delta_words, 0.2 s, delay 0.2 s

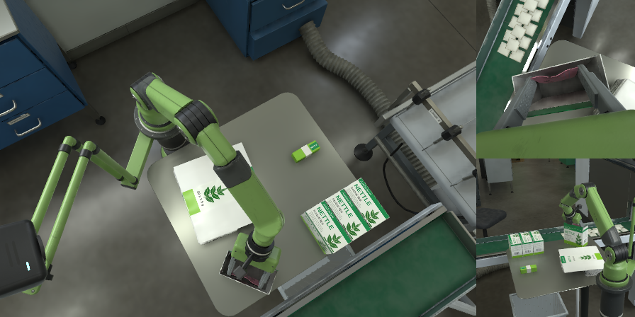R 22 947 -38, -21 83 -52, -93 0 37, 77. Camera 1910, 0 96 29, 100 0 0

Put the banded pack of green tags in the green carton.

R right 2 up 9 away 5 tipaway 0 open 6
